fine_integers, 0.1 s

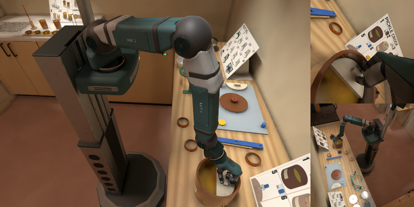R 539 -270 124, -5 -28 -96, 99 -14 -1, 3, tips 15 34 124, 16 60 125, 7 45 63. Base. Camera 316 -597 872, -10 71 -70, 99 10 -4
53882,-26960,12421,22258,19277,-3342,328,1542,3410,12413,1558,5971,12527,679,4507,6265,0,0,0

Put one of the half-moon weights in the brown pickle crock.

53916,-26816,12456,22243,19298,-3281,0,1624,4777,11947,1761,4558,12032,675,4507,6253,26,0,-3
